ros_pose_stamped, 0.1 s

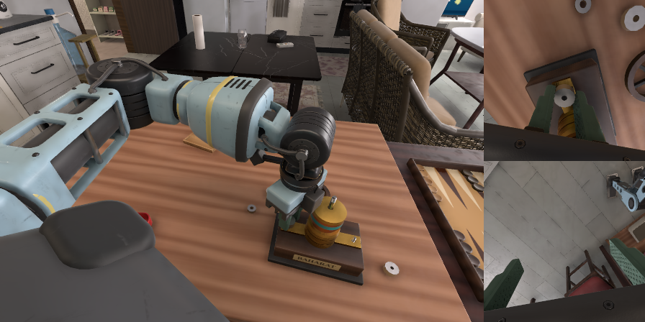R 14 -527 1052, 0 0 -100, 0 100 0, 110. L 462 153 882, 1 0 -100, 99 -13 1, 24. Base. Head 40 42. Camera 188 53 1291, 57 47 -67, 64 -77 0
right_pose: {position: {x: 0.0139, y: -0.5266, z: 1.0521}, orientation: {x: 0.000, y: -1.000, z: 0.001, w: 0.000}}
right_gripper: {position: 0.1100}
left_pose: {position: {x: 0.4623, y: 0.1529, z: 0.8817}, orientation: {x: 0.753, y: 0.658, z: 0.003, w: 0.004}}
left_gripper: {position: 0.0242}
base: {forward: 0.0000, left: 0.0000, turn_left: 0.000}
head: {pan: 0.692, tilt: 0.734}

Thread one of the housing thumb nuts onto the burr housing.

right_pose: {position: {x: 0.0139, y: -0.5267, z: 1.0522}, orientation: {x: 0.000, y: -1.000, z: 0.001, w: 0.000}}
left_pose: {position: {x: 0.4623, y: 0.1529, z: 0.8768}, orientation: {x: 0.753, y: 0.658, z: 0.003, w: 0.004}}
left_gripper: {position: 0.0002}
head: {pan: 0.690, tilt: 0.734}
